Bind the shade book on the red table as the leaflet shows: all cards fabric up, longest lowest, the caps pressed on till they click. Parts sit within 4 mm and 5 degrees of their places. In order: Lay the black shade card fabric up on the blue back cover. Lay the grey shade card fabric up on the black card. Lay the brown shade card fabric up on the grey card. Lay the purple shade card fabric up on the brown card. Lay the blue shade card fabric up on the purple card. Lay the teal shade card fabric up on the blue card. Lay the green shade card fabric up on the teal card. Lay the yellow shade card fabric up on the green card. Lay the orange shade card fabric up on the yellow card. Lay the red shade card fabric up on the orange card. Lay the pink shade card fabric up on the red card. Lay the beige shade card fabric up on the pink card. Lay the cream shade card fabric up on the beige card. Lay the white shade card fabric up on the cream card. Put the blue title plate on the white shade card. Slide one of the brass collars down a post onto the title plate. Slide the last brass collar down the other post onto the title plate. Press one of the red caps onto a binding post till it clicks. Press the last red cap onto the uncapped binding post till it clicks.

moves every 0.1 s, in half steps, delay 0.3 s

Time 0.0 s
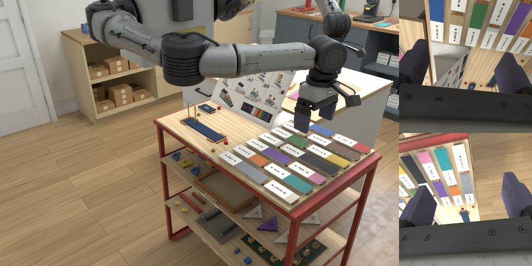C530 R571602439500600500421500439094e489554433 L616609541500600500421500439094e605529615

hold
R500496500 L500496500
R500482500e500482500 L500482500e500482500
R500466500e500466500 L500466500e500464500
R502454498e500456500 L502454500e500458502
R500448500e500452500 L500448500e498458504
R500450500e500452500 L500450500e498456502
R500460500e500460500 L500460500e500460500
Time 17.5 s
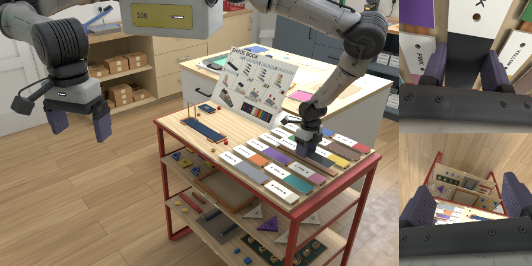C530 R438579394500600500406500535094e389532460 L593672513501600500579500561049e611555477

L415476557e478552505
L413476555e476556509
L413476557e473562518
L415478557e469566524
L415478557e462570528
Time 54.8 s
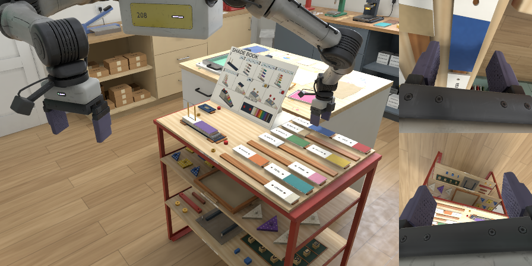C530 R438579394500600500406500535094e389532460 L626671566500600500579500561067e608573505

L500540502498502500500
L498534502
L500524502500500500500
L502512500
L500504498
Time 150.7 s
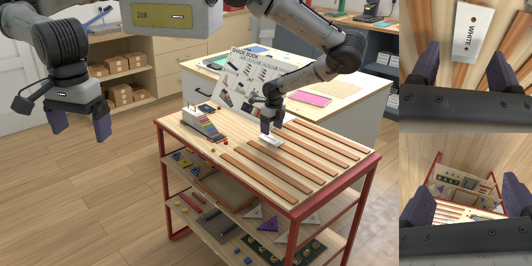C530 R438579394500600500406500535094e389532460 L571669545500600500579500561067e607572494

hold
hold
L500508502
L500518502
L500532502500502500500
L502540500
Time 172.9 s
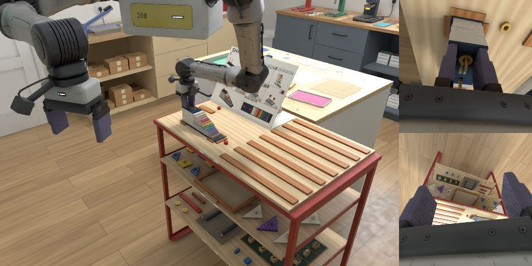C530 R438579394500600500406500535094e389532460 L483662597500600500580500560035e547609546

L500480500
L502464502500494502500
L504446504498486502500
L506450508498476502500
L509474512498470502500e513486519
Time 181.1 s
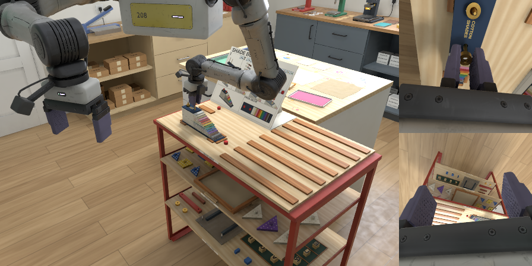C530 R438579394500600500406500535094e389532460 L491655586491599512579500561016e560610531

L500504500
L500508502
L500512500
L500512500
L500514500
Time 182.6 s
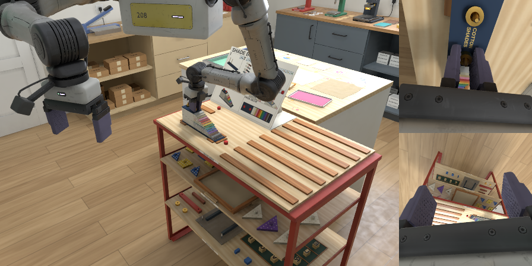C530 R438579394500600500406500535094e389532460 L491662587491599512579500561016e559610530

hold
hold
hold
hold
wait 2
L502494498
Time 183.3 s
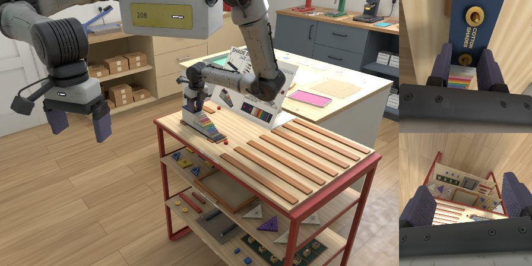C530 R438579394500600500406500535094e389532460 L491662587491599512579500561037e559610530

L502482496
L513476483498500500500
L532478460496500498500
L549492439494500496500e543494451
L558510427494500494500
L560522422494500494500
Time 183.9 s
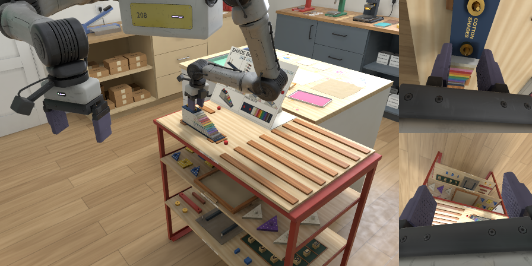C530 R438579395500600500406500535094e389532460 L493658584491599511579500561037e561610529

L562528420494500494500
L562530420494500494500
L562528420492500494500
L560528424492500494500
L552532433494500496500e533474446
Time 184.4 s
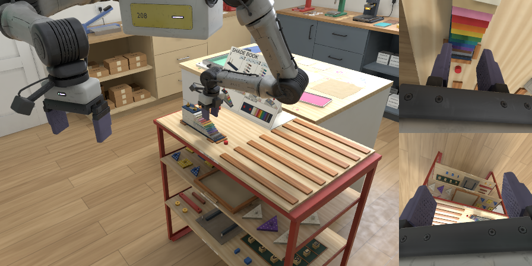C530 R438579394500600500406500535094e389532460 L509662563496600506579500561037e574606514

L537530450496500498500
L522526471498500498500
L511518487
hold
hold
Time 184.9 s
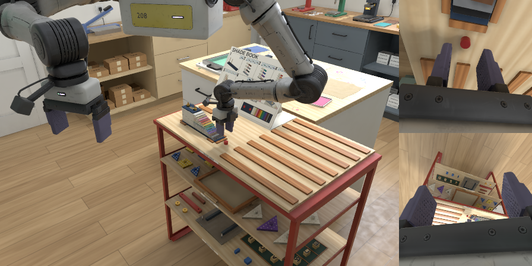C530 R438579394500600500406500535094e389532460 L522670545499600500579501561037e585599500

hold
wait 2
L500510502
L500522502
L500534502
L500540500
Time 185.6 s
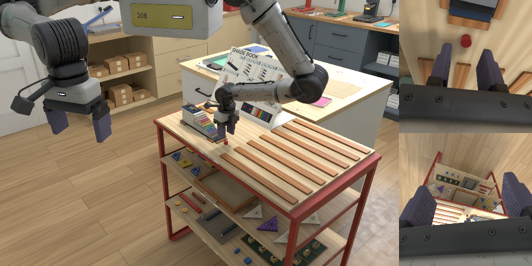C530 R438579394500600500406500535094e389532460 L523672544500600500580500561037e585598499

L498534500500502500500
L500524500
L500512500
hold
L500500500
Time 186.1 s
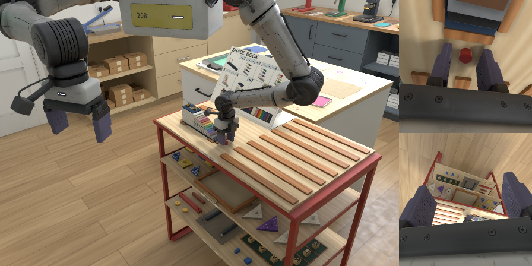C530 R438579394500600500406500535094e389532460 L523681545500600500580500560037e582601500

L500500500500500500463
hold
hold
hold
hold
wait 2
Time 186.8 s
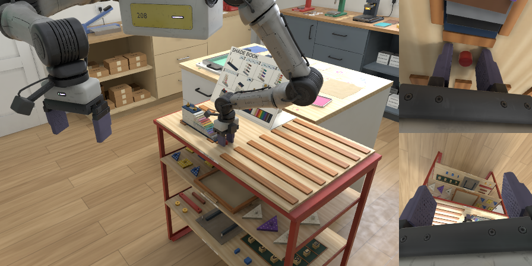C530 R438579394500600500406500535094e389532460 L523682545500600500580500560030e582601500

hold
L500498500
L500488502
L498474504
L493454510
L485440521
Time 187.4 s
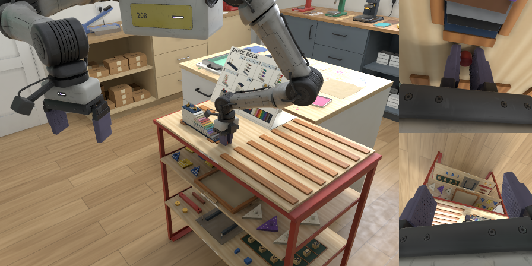C530 R438579394500600500406500535094e389532460 L523681545500600500580500560017e582601500

L472438540
L457444555e472522540
L446452567e457530553
L442460571e450530565
L442462575e446526571
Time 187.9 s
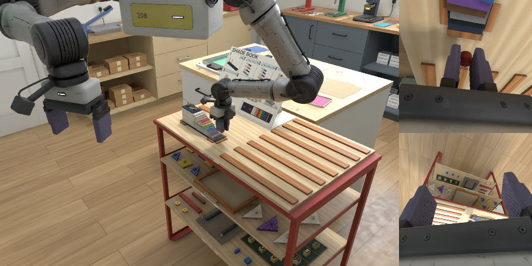C530 R438579394500600500406500535094e389532460 L517666553500600500580500560017e581602506

L442464575e442522573
L440468578500498500500e440518574
L440472578
L438476578
L438484578
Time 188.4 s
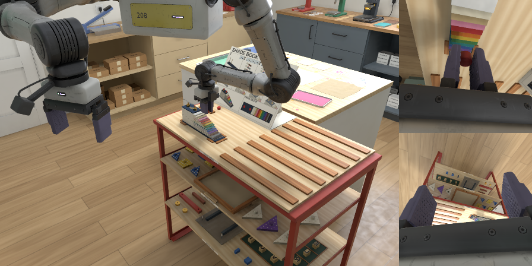C530 R438579394500600500406500535094e389532460 L502656572500600499580500560017e569608521

L444496573
L454506563
L468514540
L483518519
L496514504
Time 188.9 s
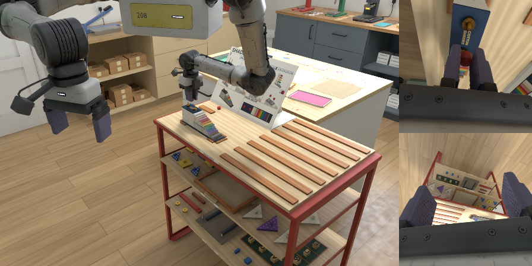C530 R438579395500600500406500535094e389532460 L485653594500600499580500561017e549609544

hold
L500500500
hold
L500500500
L500504500
L500506498
L500508498
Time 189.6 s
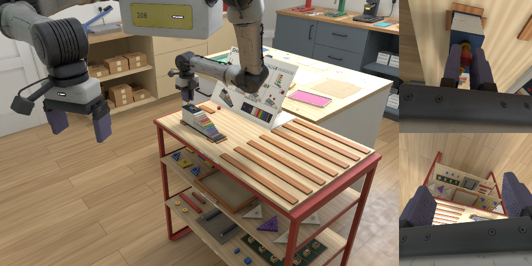C530 R438579394500600500406500535094e389532460 L483655597500600500579500561017e546609546

L500510500
L500512500
L500510500
L500510500
L500512500
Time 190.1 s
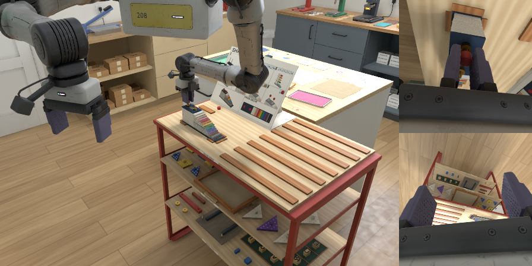C530 R438579394500600500406500535094e389532460 L483658597500600500579500561017e546609545

L500512500
L500514500
hold
hold
hold
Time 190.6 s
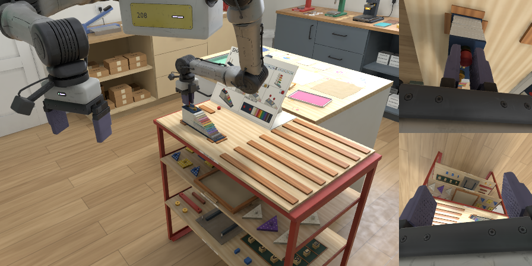C530 R438579394500600500406500535094e389532460 L483659597500600500579500561017e546609545

L500506498
L500500498
L500494498
L500490500e496502496
hold
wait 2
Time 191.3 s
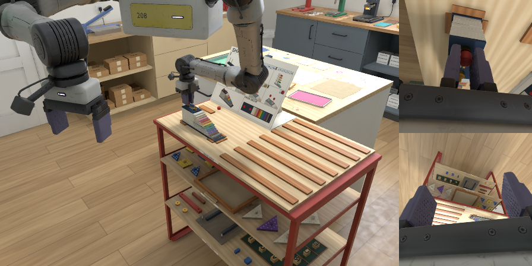C530 R438579394500600500406500535094e389532460 L483659597500600500579500561017e546609545

L498502500
L498506500500500500515
hold
hold
hold
hold
